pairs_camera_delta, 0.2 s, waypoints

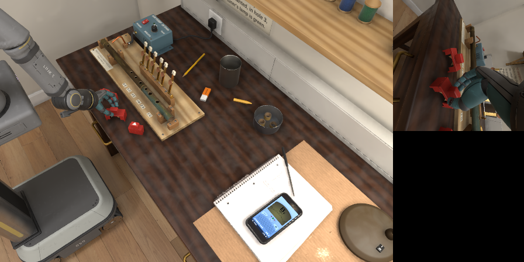R -297 -77 1073, 42 54 73, 8 -83 56, 26, tips 13 20 104, 17 58 105, 3 59 105. Base. Camera 884, 0 -56 -83

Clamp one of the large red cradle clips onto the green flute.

position x=+0 y=+0 z=+0 rotation rx=+0.6 ry=+0.0 rz=-0.7 grip=-6 thumb thumb_x=+0 thumb_y=+4 thumb_z=+0 index index_x=+0 index_y=-3 index_z=+0 middle middle_x=+0 middle_y=-4 middle_z=+0 | base forward=+0 left=+1 turn_left=+0.0
